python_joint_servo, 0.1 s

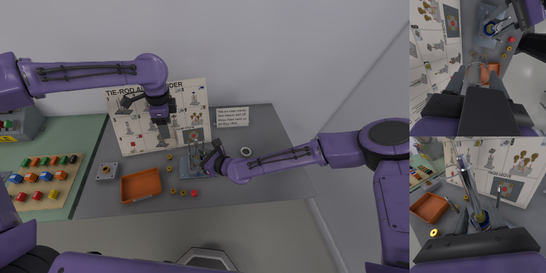R joints 100 21 47 111 -31 35 116, 488 77 98, 50 74 -45, 83 -56 0, 44. L joints 129 39 53 102 -36 -89 -3, 498 178 241, -1 0 -100, -98 -19 1, 57. Torso joints 821. Base. Head 6 51. Camera 126 8 681, 62 6 -78, 10 -99 0
right.servo_j([1.739, 0.362, 0.812, 1.931, -0.549, 0.605, 2.029])
right.gripper.move(0.044)
left.servo_j([2.252, 0.683, 0.918, 1.789, -0.629, -1.561, -0.051])
left.gripper.move(0.057)
torso.move(0.821)
base.move(0.000, 0.000, 0.000)
head.move(0.102, 0.898)

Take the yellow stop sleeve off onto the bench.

right.servo_j([1.739, 0.361, 0.812, 1.930, -0.548, 0.604, 2.029])
left.servo_j([2.184, 0.770, 0.858, 1.813, -0.768, -1.474, -0.129])
left.gripper.move(0.047)
